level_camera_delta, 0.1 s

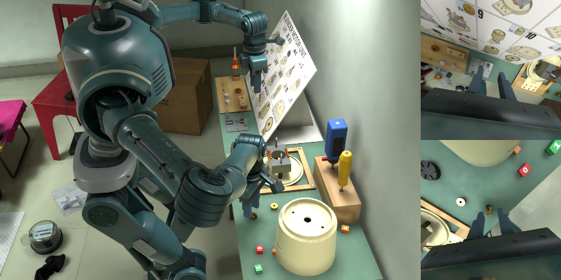R 44 890 802, 0 100 0, -54 0 -84, 30. L 88 775 1210, 1 100 0, 18 0 -98, 33. Base. Camera 1734, -4 63 77, 100 7 0

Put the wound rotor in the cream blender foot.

R500499500 L489495555500497501500 B500500500
